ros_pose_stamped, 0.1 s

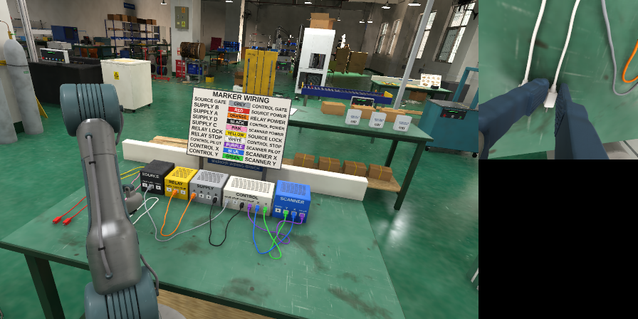R 431 166 814, -8 -26 -96, -26 -93 27, 16. Base. Camera -337 -197 1481, 91 -3 -41, 0 -100 8
pose: {position: {x: 0.4308, y: 0.1657, z: 0.8144}, orientation: {x: 0.981, y: -0.137, z: -0.021, w: 0.134}}
gripper: {position: 0.0162}
base: {forward: 0.0000, left: 0.0000, turn_left: 0.000}

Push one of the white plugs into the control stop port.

pose: {position: {x: 0.4309, y: 0.1662, z: 0.8128}, orientation: {x: 0.981, y: -0.139, z: -0.022, w: 0.136}}
gripper: {position: 0.0002}
